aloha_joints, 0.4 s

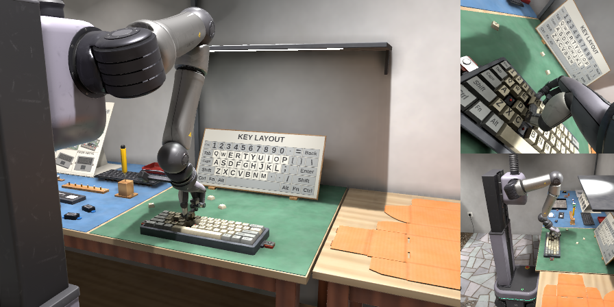R joints 111 -4 7 133 9 59 -3, 353 -106 35, 0 0 -100, 100 1 0, 5, tips 14 25 91, 15 50 92, 5 36 56, -9 34 50. Torso joints 806. Base. Camera -497 -587 421, 89 39 -22, 40 -92 -1
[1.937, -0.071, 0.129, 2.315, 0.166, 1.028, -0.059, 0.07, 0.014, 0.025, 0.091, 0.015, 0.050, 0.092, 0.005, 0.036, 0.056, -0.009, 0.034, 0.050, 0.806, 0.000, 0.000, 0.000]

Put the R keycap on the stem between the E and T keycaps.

[1.917, -0.074, 0.130, 2.300, 0.174, 1.033, -0.057, 0.00, 0.014, 0.029, 0.089, 0.015, 0.047, 0.091, 0.005, 0.036, 0.056, -0.009, 0.034, 0.050, 0.806, 0.000, 0.000, 0.000]
